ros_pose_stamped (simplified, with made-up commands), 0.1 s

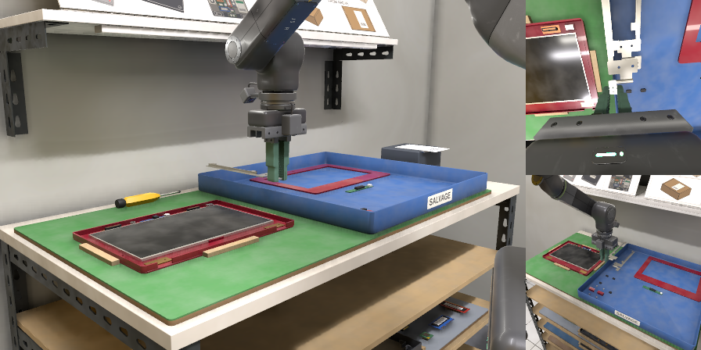R 546 -315 881, 0 0 -100, -34 -94 0, 13. Base. Camera 179 532 1064, 42 -89 -20, -91 -42 0
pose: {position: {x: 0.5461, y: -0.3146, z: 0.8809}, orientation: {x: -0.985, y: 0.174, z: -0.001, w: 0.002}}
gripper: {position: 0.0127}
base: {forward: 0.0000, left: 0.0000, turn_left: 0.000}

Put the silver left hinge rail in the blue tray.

pose: {position: {x: 0.5449, y: -0.3630, z: 0.8698}, orientation: {x: -0.985, y: 0.174, z: -0.001, w: 0.000}}
gripper: {position: 0.0000}
base: {forward: 0.0000, left: -0.0001, turn_left: 0.000}
